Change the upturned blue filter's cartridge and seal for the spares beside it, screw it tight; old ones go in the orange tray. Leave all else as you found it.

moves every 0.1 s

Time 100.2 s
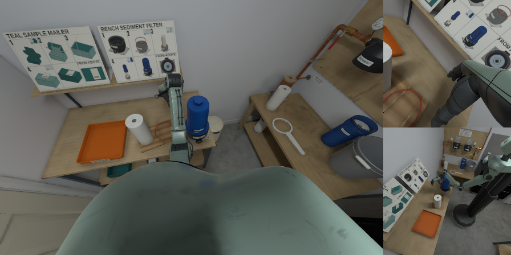C558 R460656398500600500447500585115t519487648i527625649m505626650r484626645e488644303 E468558

hold
R500498500
R500492500e500492500
R500483500e500483500
R500477500e500478501
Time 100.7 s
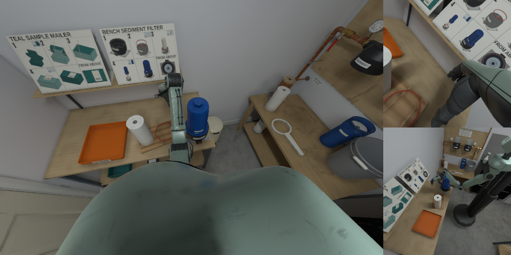C558 R460655398500600500447500585115t519487648i527625649m505626650r484626645e488645303 E468558

R500474499e500478502
R500476500e500479501
R500479500e500479501
R500481500e500480500
R500481500e500480500
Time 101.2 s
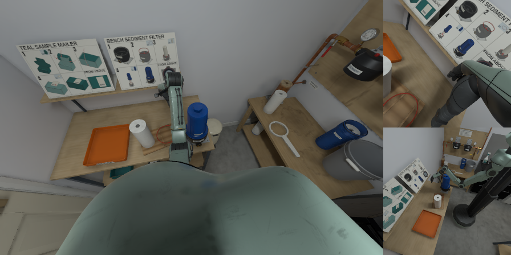C558 R460654398500600500447500585115t519487648i527625649m505626650r484626645e488645304 E468558

R500480500e500480500
R500480500e500480500
R500485500e500482498
R500493500e500488497
hold
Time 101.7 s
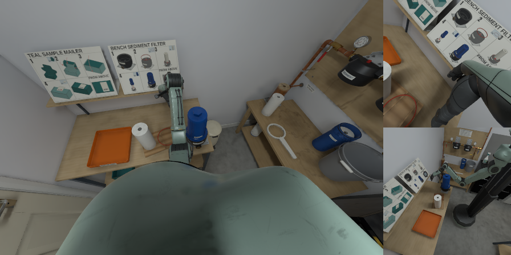C558 R460656398500600500447500585115t519487648i527625649m505626650r484626645e488644303 E468558

hold
hold
hold
hold
B499500502
B497500508
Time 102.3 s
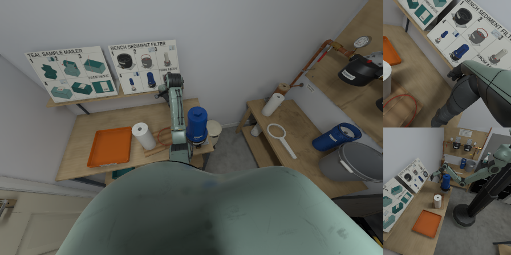C558 R460656398500600500447500585115t519487648i527625649m505626650r484626645e489644303 E468558

B494500516
B491500523
R499499498 B488500530
B486500537
R499499499 B484499543
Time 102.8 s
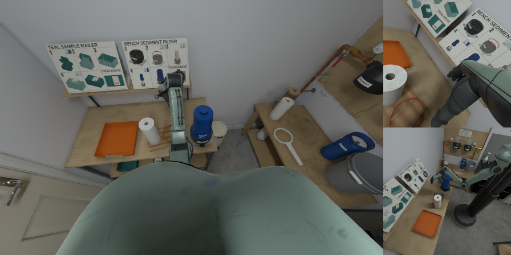C558 R460656398500600500447500585115t519487648i527625649m505626650r484626645e488644303 E468558

B482499548
B480499552
B478499556
R500500499 B476499561
B475498564
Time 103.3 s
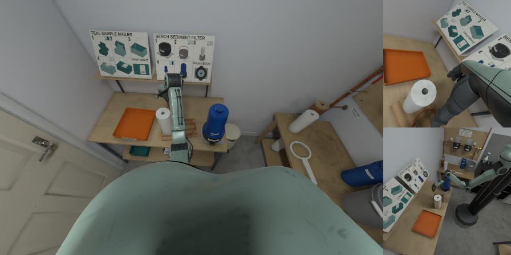C558 R460656398500600500447500585115t519487648i527625649m505626650r484626645e488644303 E468558

B475498566
B475498565
B474498564
B474498565
B475498564
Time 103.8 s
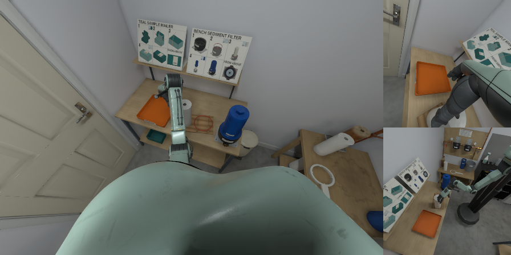C558 R460656398500600500447500585115t519487648i527625649m505626650r484626645e488644303 E468558

B476498562
B477499558
B478499554
B480499552
B482499548
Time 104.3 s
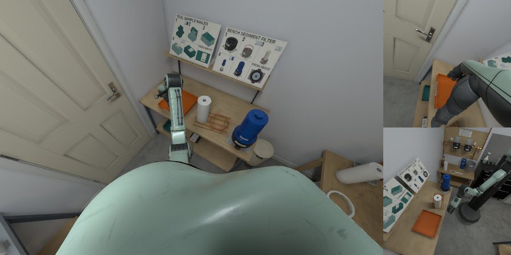C558 R459656398500600500447500585115t519487648i527625649m505626650r484626645e488644303 E468558

B484499541
R500500501 B486499535
B489499529
R501500501 B492499522
B495500515
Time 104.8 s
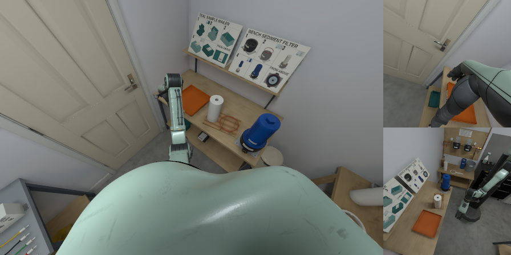C558 R460656398500600500447500585115t519487648i527625649m505626650r484626645e488644304 E468558

R501500501 B497500508
B502500502
B510500499
B520500498
B529500498
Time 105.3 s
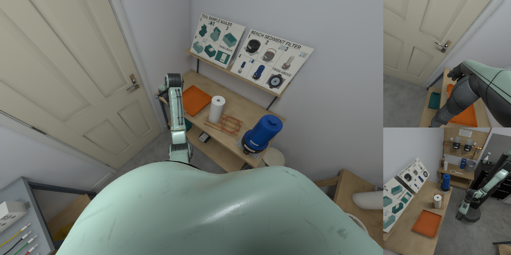C558 R460655399500600500447500585115t519487648i527625649m505626650r484626645e488644304 E468558

B537500497
B545500496
B551500494
B555499493
B558499492
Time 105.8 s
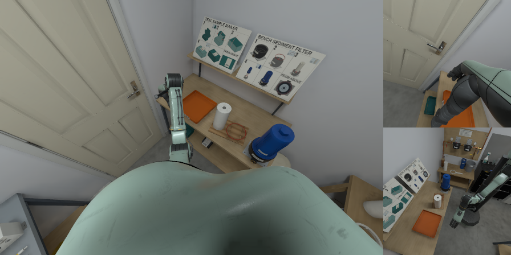C558 R460655399500600500447500585115t519487648i527625649m505626650r484626645e488644304 E468558

B559500494
B559500494
B556499492
B552499492
B547500495
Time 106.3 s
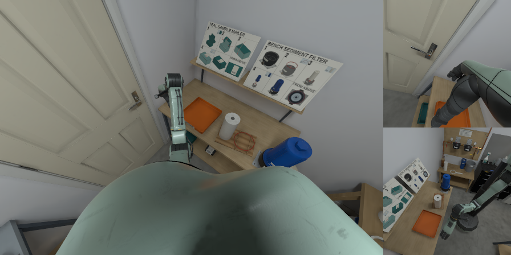C558 R460656398500600500447500585115t519487648i527625649m505626650r484626645e489644303 E468558

B541500496
B532500495
B523500496
B514500498
hold
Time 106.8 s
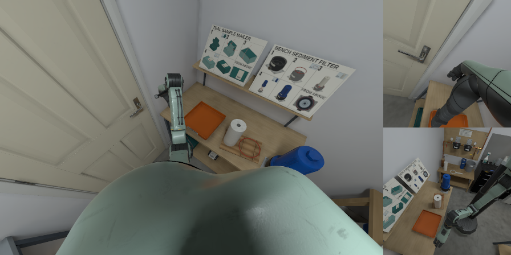C558 R460656398500600500447500585115t519487648i527625649m505626650r484626645e489644303 E468558

hold
hold
hold
hold
hold
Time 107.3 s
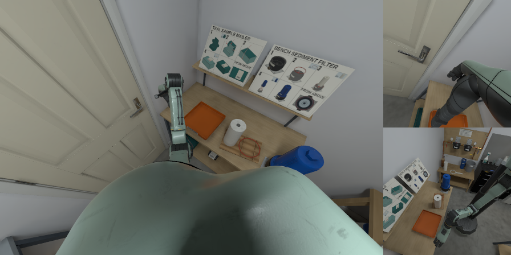C558 R460656398500600500447500585115t519487648i527625649m505626650r484626645e488644303 E468558

hold
hold
E496499
E477493
E445484
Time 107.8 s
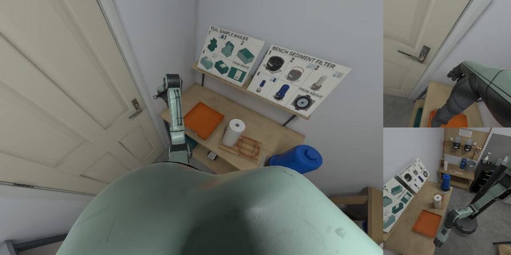C558 R456656397500600500444500583115t519487648i527625649m505626650r484626645e487644303 E467558

E412475
E388468
E380466
E391469
E418477
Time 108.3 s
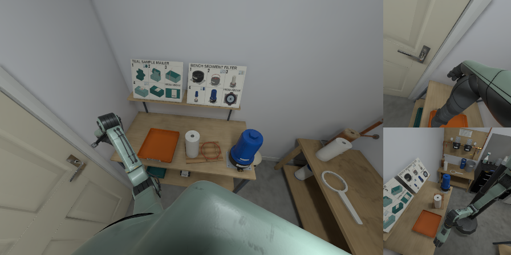C549 R376659346500600500409500541115t519487648i527625649m505626650r484626645e452647282 E435548

hold
hold
hold
hold
hold
hold
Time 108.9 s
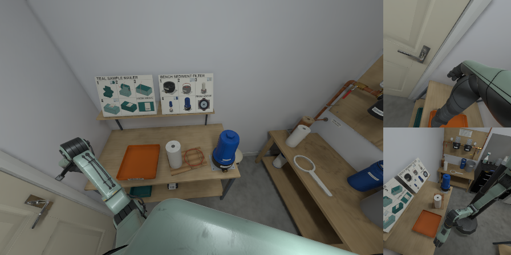C546 R358660323500600500403500526115t519487648i527625649m505626650r484626645e444648272 E425546

hold
R508493502500502500500t500502501i500497501m500497500r500497500
R517486504500505500500t500506501i500494501m500494500r500494500
R528481507500508500500t500509501i500491501m500491500r500491500
R538479508500510500500t500510501i500490500m500490500r500490500
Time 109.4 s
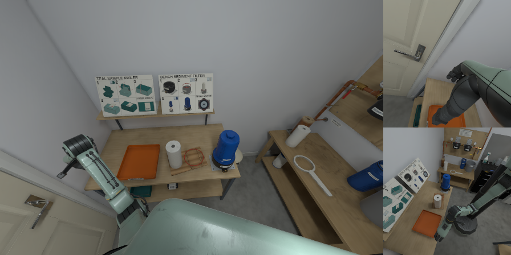C546 R368653325500600500406499535103t520495649i527617650m505618650r484618645e446649273 E425546

R545482508500512500500t500510500i500491499m500489500r500489500
R549487508499514499500t500510500i500490500m500489500r500489500
R552493508499515499500t500510500i500490500m500489500r500489500
R552498508500516499500t500509500i500495500m500495500r500495500
R552502507500517499500t500503500i500496500m500495500r500495500
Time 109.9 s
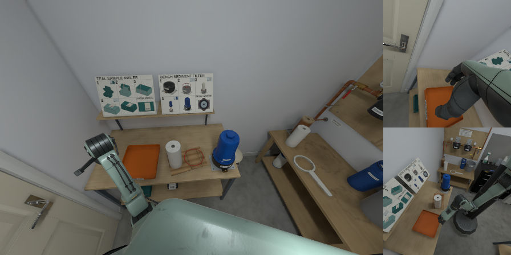C546 R395648330499600501420499560074t520510649i527603650m505604650r484604645e458655272 E425546

R552504506499517499500t500502500i500497500m500496500
R551505506499518499500t500501500i500498500m500499500r500497500
R550506506500518498500t500516499i500491500m500496500
R548507507500518498500t500501500i500499500m500499500
R547507507500518499500t500505500i500497500m500497500
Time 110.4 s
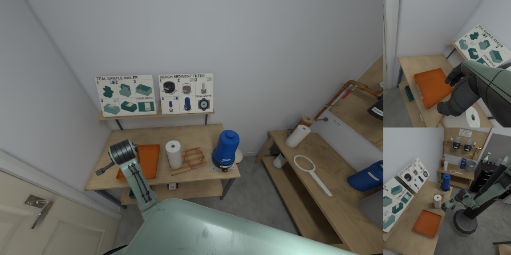C546 R423651334499600500444499583062t520517649i527597650m505599650r484601645e470661265 E425546

R545507508500518499500t500494500i500504500m500501500
R544506509499518499500i500502500
R543505510499518499500
R542504511500518499500t500498500
R541503512500518499500
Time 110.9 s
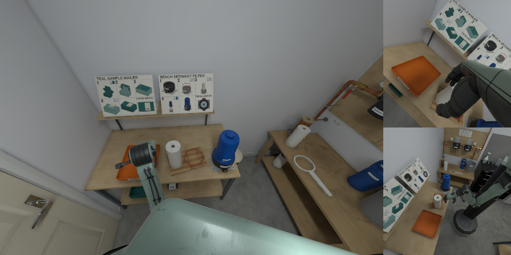C546 R447654339499600500476500597067t520513649i527599650m505600650r484601645e478664261 E425546

R541502514500518499500
R540501517500518499500
R538500519500518499500
R537498522500518499500
R537496524500518499500
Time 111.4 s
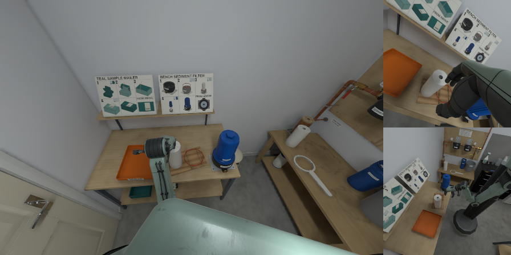C546 R468653349499600500510500600068t520513649i527599650m505600650r484600645e482663265 E425546

R536494526500518499500
R535493527500518498500
R535492529501518498500
R535491529501518499500
R537490529500518499500
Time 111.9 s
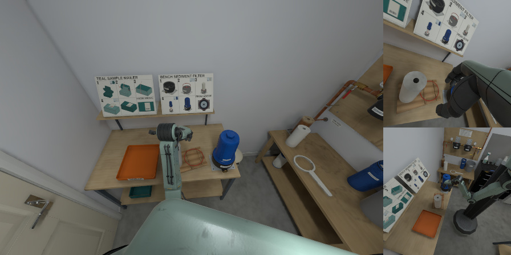C546 R487649364499600500543501590068t520513649i527599650m505600650r484600645e485658278 E425546

R538489529500518499500
R539488527501518499500
R540488526501518499500
R542488524501518499500
R545488521501518499500
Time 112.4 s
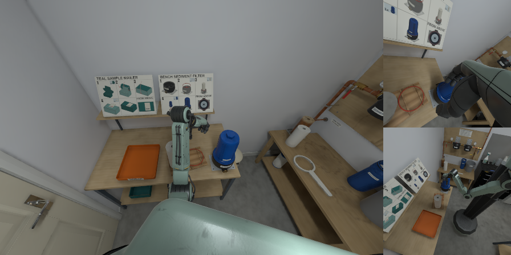C546 R510643378500600500571501571068t520513649i527599650m505600650r484600645e490648293 E425546

R547488519501518499500
R548488517500518500500
R550488514500518500500
R551490512501517499500
R551492510501516499500
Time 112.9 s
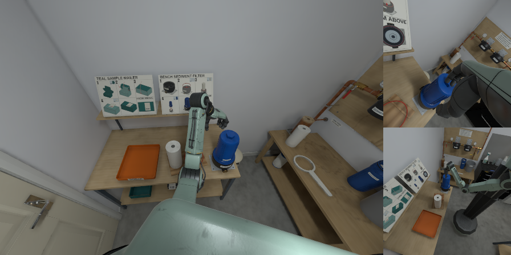C546 R537637386499600500590501543068t520513649i527599650m505600650r484600645e500637305 E425546

R552495508500516499500
R552500507500515499500
R551507505501514499500
R543516503501513499500
R532523502500510499500
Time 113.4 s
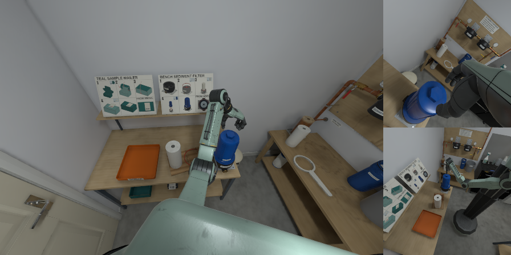C546 R562641390499600500598501518068t520513649i527599650m505600650r484600645e512629310 E425546

R519525501500507499500
R508522501501505499500
R502514500
R500506500
hold
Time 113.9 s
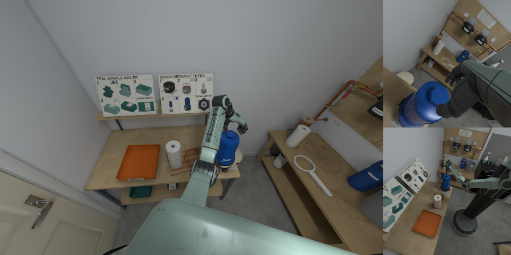C546 R567649390500600500599500512068t520513649i527599650m505600650r484600645e514630308 E425546

hold
hold
R500508501t500501500r500498500
R501517503t500508500i500496500m500498500
R501520503t500501500i500499500m500499500r500499500
R501520502t500506500i500497500m500497500r500499500
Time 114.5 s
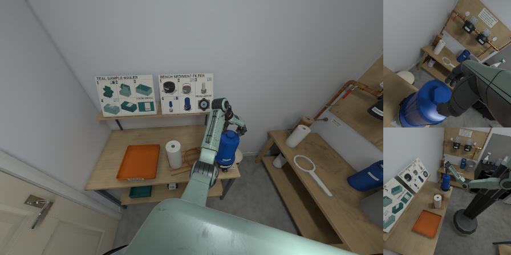C546 R567655391500600500599500512062t520517649i527597650m505599650r484599645e514631307 E425546

R500520502t500498500i500501500m500499500
R500518501t500498500
R500511500i500501500
hold
hold
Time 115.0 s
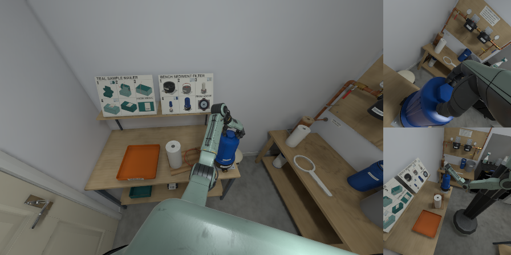C546 R567662392500600500599500512063t519515649i527598650m505598650r484598645e513633306 E425546

Rt500502500i500498500m500498500r500498500
Rt500505500i500495500m500495500r500495500
Rt500509500i500491500m500491500r500492500
Rt500511500i500489500m500490500r500490500
Rt500511500i500488500m500489500r500489500
